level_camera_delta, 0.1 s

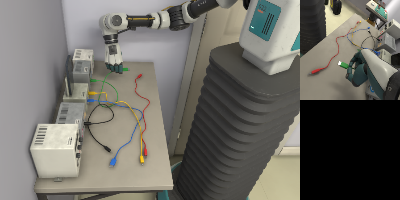R -76 713 1021, 14 97 18, 16 16 -97, 0, tips 18 37 106, 19 52 108, 6 44 65, -10 42 57, -22 42 52. Base. Camera 786, 6 65 76, 100 -9 0

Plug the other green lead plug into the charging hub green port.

R497491492508518501500t501503499i501496498m500500500r500501500l501499500 B500500500
